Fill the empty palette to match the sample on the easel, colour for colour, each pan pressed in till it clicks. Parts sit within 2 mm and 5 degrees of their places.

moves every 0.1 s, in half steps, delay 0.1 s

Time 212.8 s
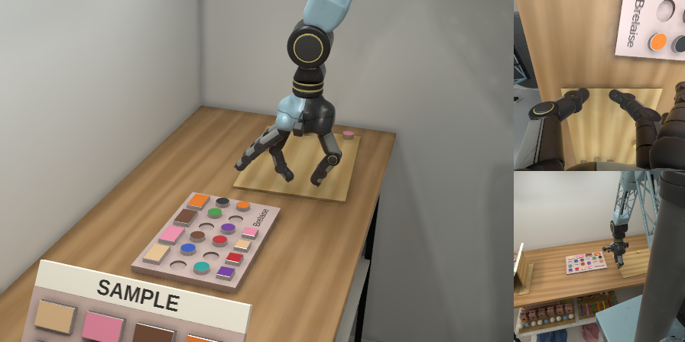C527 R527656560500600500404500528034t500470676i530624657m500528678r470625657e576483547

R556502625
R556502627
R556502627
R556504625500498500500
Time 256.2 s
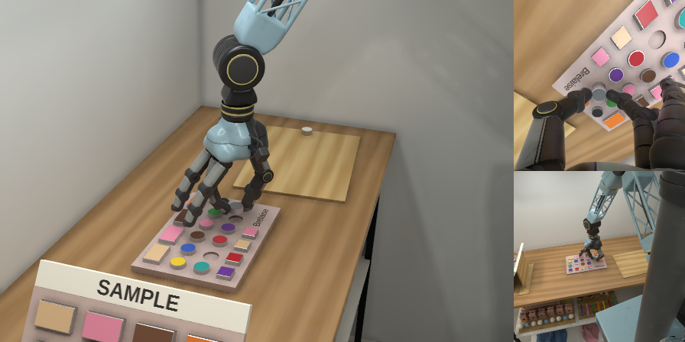C527 R492658531500600499411499454024t500475676i530608669m500522678r470608669e561497543

R498520500t500503500m500495499
R500512502t500501500m500498500
Rt500499500m500501500
hold
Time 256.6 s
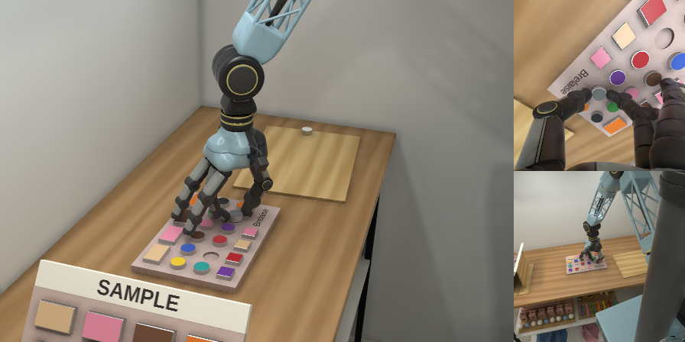C527 R492663531500600500411500454024t500475676i530608669m500522678r470608669e559500542

Rt500499500m500501500
Rt500498500m500501500
Rt500496500m500503500
Rt500496500m500504500
Rt500496500m500504500
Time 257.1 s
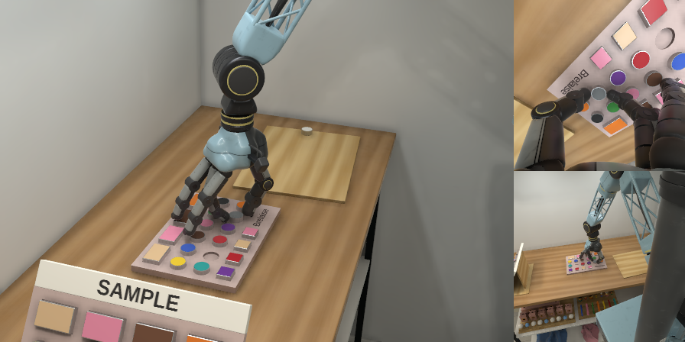C527 R492663531500600500411500454029t500472676i530608669m500524678r470608669e559500542

R500500500m500503500
hold
Rm500502500
R500498500m500499500
R500490500m500499500
R502482502500500498500t500501500i500505497m500499500r500505497
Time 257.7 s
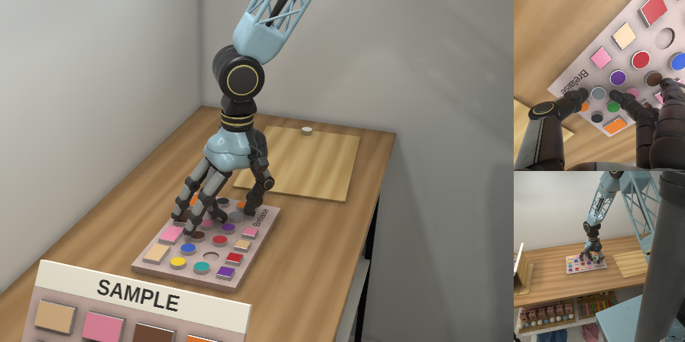C527 R492662531500600500411500454035t500469676i530608669m500527678r470608669e559500542

R515478509503500492500t500502500i500510493r500510493
R528482515506500489500i500512491r500512491
R526500512506500489500t500501500i500510492r500511492
R517518507503500492500i500507494r500507494
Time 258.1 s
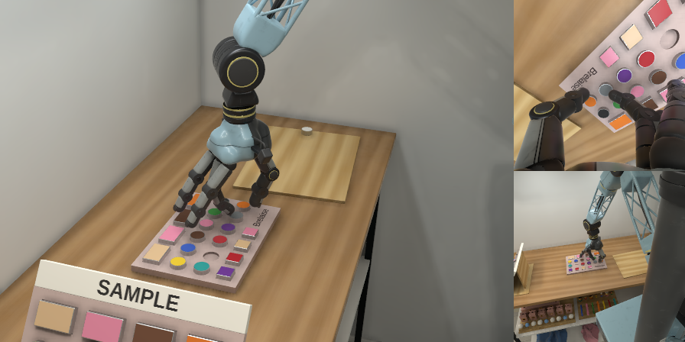C527 R496659533505600503411505455033t500471676i530618662m500527678r470618662e561497541

R508526503i500505496r500504497
R504522503r500501499
R506522503r500504496
Rm500501502r500502498
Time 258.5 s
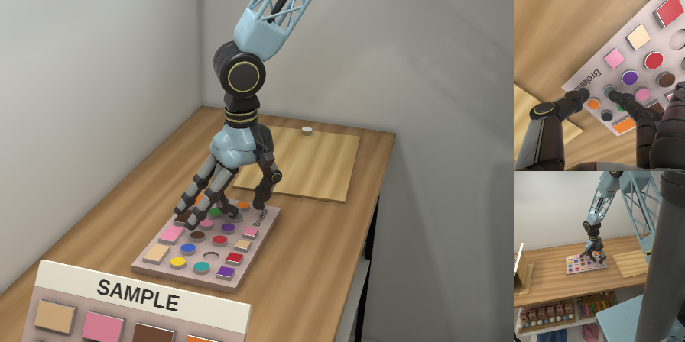C527 R497661533505600503411506454032t500471676i530625657m500526676r470623659e559498541

Rm500503503r500502498
Rm500503504r500503497
R506516503t500501500m500504503r500502498
R506502503t500503499i500497502m500500502r500500499
R505488505i500495505r500498502
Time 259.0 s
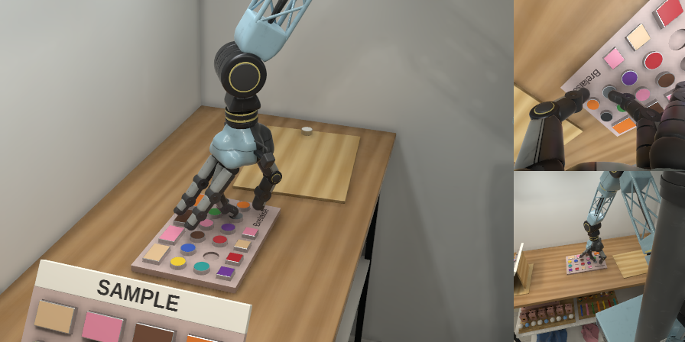C527 R497661533505600503411506454032t500471676i530625657m500526675r470622660e559498541

R507482509498500502500i500494505m500498500r500497502
R507480517494500509500t500498501i500503497m500501501r500504497
R520484548496500510500t500497501
R529486582497500508500r500505496
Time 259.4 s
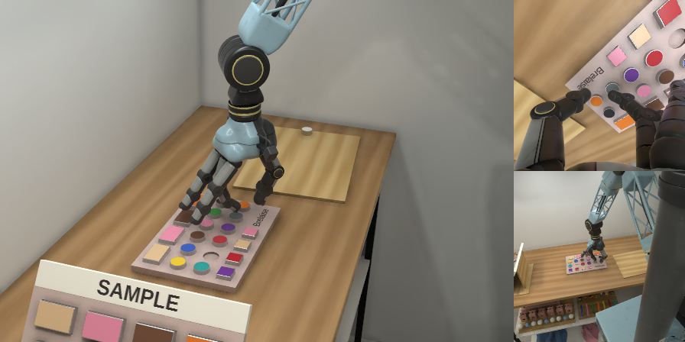C527 R498658535503600501411504454030t500473675i530620661m500526677r470616664e563496543

R540490612r500505496
R546492627498498500500r500505496
R547496630
R547498630
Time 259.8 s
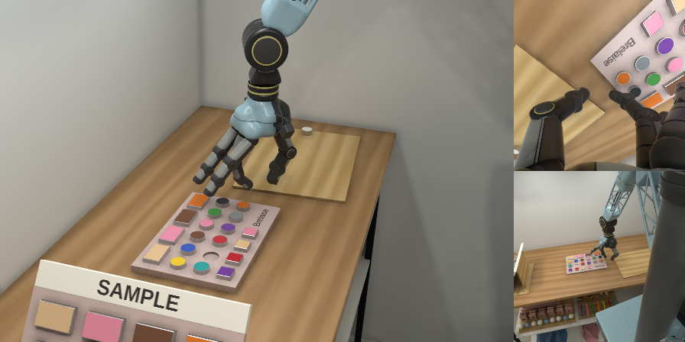C527 R505656556500600500411500454034t500471676i530624657m500527678r470622660e570492556

R547498632
R547498632502498500500
R545500629
R545502629
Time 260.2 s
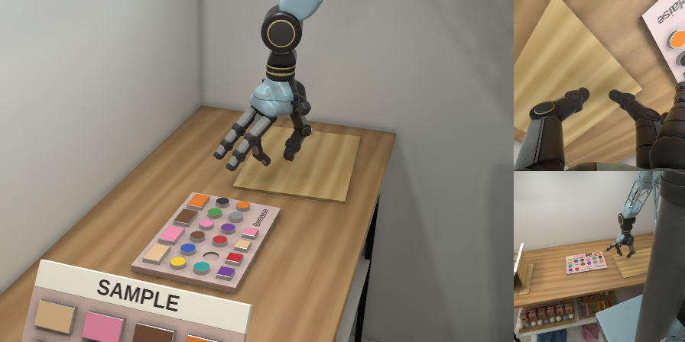C527 R515656582500600500412500453034t500470676i530625657m500527678r470624657e579491572

R547504632500500500500
R547506632500498500500
R547506630
R546506627
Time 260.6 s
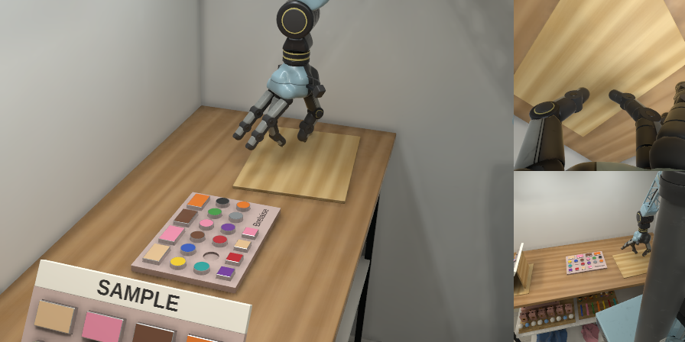C527 R524656609500600500413500452034t500470676i530625657m500527678r470624657e587493587

R543508617e542524566
R538508602
R526504573500498500500
R515502545
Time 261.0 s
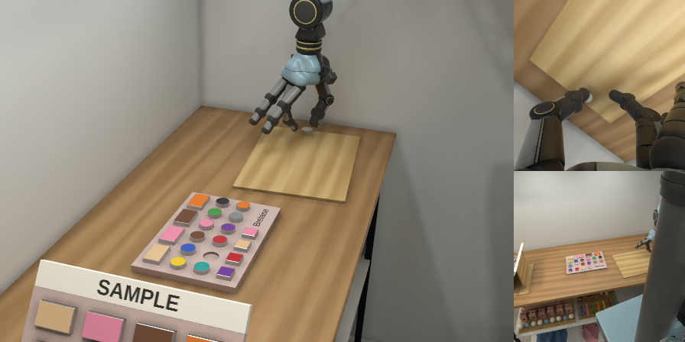C527 R533658634500600500413500451034t500470676i530625657m500527678r470624657e596498600

R507502519
R503502507
R500500500
hold
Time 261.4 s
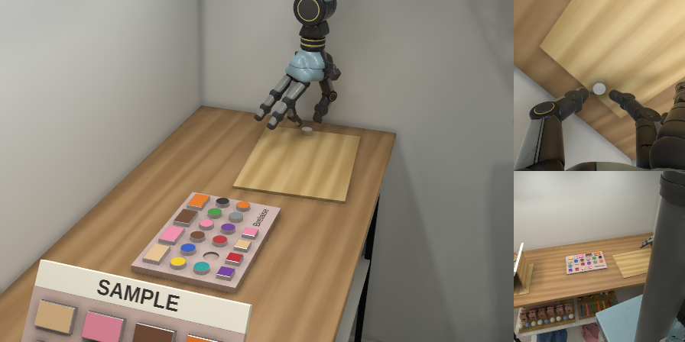C527 R535658640500600500413500450034t500470676i530625657m500527678r470624657e598500604

hold
hold
R500506500
R500512500
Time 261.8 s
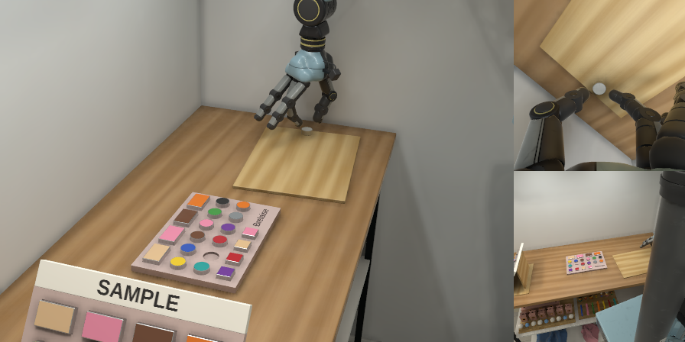C527 R535658640500600500413500450034t500470676i530625657m500527678r470624657e598499604

R498524500
R498530500
R500526500
R500516500502500500500
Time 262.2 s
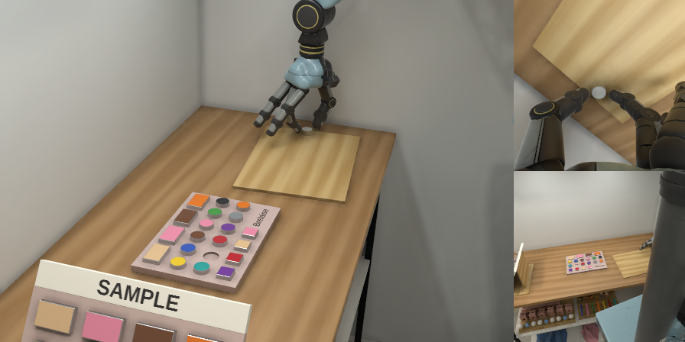C527 R535663640500600500413500450034t500470676i530625657m500527678r470624657e596502605

R500508498
R500504498
hold
Rt500502500m500499500
Rt500505500m500495500
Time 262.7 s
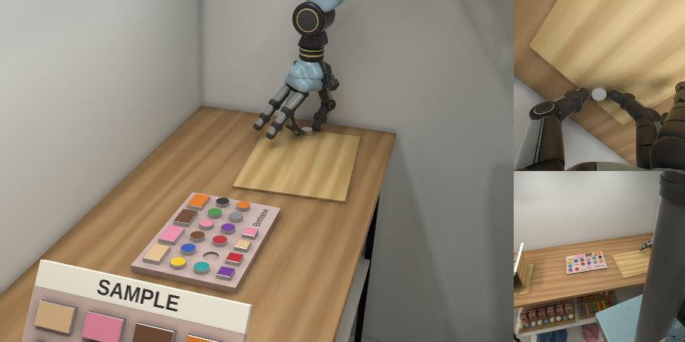C527 R535664640500600501413500450034t500470676i530625657m500527678r470624657e595503605

hold
Rt500505500m500495500
Rt500505500m500495500
Rt500506500m500495500
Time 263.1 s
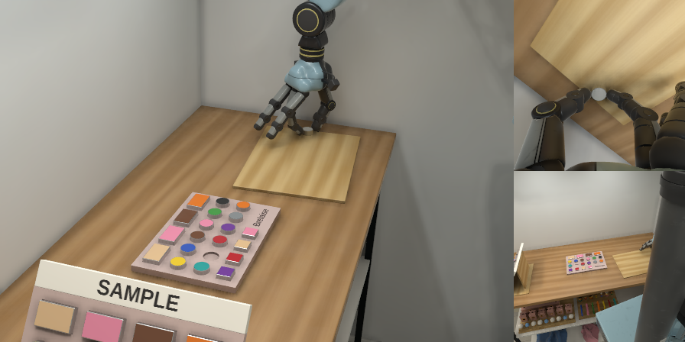C527 R535664640500600501413501451026t500473676i530625657m500522678r470624657e595503605

Rt500502499m500498499
Rt500504498i500497503m500495498r500497503
Ri500495505r500494505
Rt500505499i500493506m500494499r500493506
Ri500492506r500494505
Ri500494505r500494505
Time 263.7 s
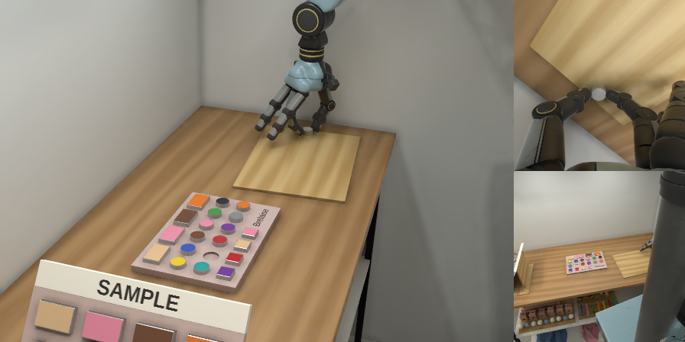C527 R535664640500600501413501450024t500474676i530621661m500521678r470620661e595503605

Ri500493505r500496503
hold
R500498498i500498502m500495498r500500499
R500492498i500497501r500503498
